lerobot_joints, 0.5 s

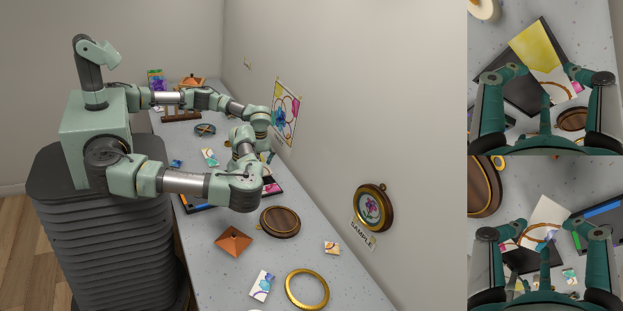R joints 89 29 -93 107 -125 105 92, 465 -100 91, 0 0 -100, -68 73 0, 63, tips 0 -41 147, 34 20 147, -34 19 147. L joints 82 12 -82 68 -140 109 20, 614 54 75, 10 1 -99, 99 -1 10, 63, tips 0 41 147, 33 -19 146, -34 -19 146. Torso joints 329. Base. Camera 155 -910 876, 27 77 -59, 96 -29 6
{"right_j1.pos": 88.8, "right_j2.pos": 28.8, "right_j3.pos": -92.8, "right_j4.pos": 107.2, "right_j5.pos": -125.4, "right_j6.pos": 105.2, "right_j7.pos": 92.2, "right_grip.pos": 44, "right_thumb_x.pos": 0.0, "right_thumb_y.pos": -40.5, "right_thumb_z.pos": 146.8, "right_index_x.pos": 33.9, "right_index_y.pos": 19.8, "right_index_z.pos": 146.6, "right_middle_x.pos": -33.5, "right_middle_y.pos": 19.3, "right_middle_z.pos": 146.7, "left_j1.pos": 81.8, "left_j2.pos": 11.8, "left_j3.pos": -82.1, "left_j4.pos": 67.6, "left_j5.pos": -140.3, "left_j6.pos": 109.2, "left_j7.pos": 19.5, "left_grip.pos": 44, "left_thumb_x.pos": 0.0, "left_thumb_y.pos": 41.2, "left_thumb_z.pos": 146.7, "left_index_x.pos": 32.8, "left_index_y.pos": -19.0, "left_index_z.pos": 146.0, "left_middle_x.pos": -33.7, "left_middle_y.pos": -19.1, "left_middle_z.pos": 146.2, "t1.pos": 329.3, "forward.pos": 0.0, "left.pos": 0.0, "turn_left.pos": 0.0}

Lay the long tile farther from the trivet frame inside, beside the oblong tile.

{"right_j1.pos": 88.7, "right_j2.pos": 28.8, "right_j3.pos": -92.8, "right_j4.pos": 107.3, "right_j5.pos": -125.4, "right_j6.pos": 105.2, "right_j7.pos": 92.3, "right_grip.pos": 34, "right_thumb_x.pos": 0.0, "right_thumb_y.pos": -32.4, "right_thumb_z.pos": 145.6, "right_index_x.pos": 31.5, "right_index_y.pos": 13.8, "right_index_z.pos": 145.9, "right_middle_x.pos": -31.5, "right_middle_y.pos": 14.3, "right_middle_z.pos": 145.6, "left_j1.pos": 78.3, "left_j2.pos": 9.7, "left_j3.pos": -81.4, "left_j4.pos": 63.1, "left_j5.pos": -142.2, "left_j6.pos": 105.5, "left_j7.pos": 24.3, "left_grip.pos": 33, "left_thumb_x.pos": 0.0, "left_thumb_y.pos": 33.1, "left_thumb_z.pos": 144.8, "left_index_x.pos": 29.7, "left_index_y.pos": -13.6, "left_index_z.pos": 145.0, "left_middle_x.pos": -31.6, "left_middle_y.pos": -14.5, "left_middle_z.pos": 145.4, "t1.pos": 329.5, "forward.pos": 0.1, "left.pos": -0.1, "turn_left.pos": 0.0}
